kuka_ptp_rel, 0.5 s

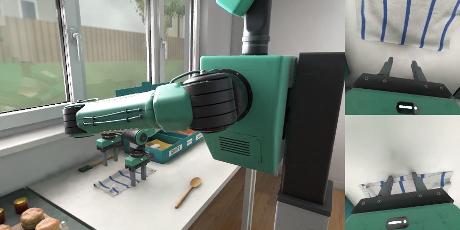R joints 73 13 -103 93 72 -75 84, 510 27 13, 1 0 -100, 1 100 0, 55. L joints 78 11 -98 64 84 -75 53, 688 28 58, 0 -1 -100, 1 100 -1, 53. Torso joints 687. Base. Camera -146 709 543, 55 -80 -24, -82 -57 0

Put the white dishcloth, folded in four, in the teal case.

R: PTP_REL {A1 0.01, A2 0.12, A3 0.04, A4 0.10, A5 -0.05, A6 0.05, A7 -0.05}
R: GRIP(55.0)
L: PTP_REL {A1 0.00, A2 -0.03, A3 0.01, A4 -0.06, A5 0.02, A6 -0.02, A7 -0.03}
